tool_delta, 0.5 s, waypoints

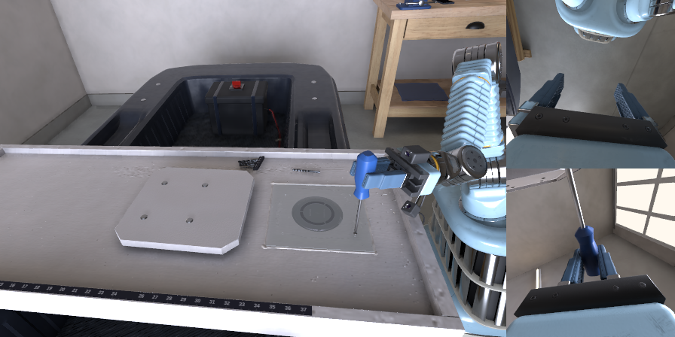R 174 358 457, -94 -20 -29, 30 0 -95, 29. L 798 337 517, 0 100 0, 99 0 -13, 94. Camera 1298, -4 59 81, 100 7 0

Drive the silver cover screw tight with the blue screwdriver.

R502500500464501507471 L500500500500500500500
